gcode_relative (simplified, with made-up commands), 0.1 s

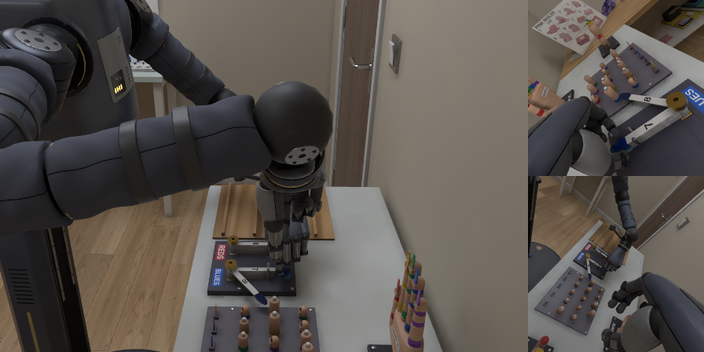R 432 -401 333, 0 0 -100, 0 100 0, 30, tips 15 25 124, 24 69 126, 6 70 126, -10 40 66, -22 39 59. L 431 -49 36, 0 -8 -100, -6 100 -8, 11, tips 15 -29 124, 15 -65 125, 6 -44 73, -10 -41 65, -22 -40 58. Camera 449 -951 699, -5 89 -45, 100 6 0

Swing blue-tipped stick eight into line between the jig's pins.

T2 G91 G1 X-2.0 Y-4.1 Z6.2 A0.0 B-0.8 C-2.8 S10.9
T2 M100 (ring) 0.0 1.0 0.6
T2 M100 (little) -0.1 1.0 0.7
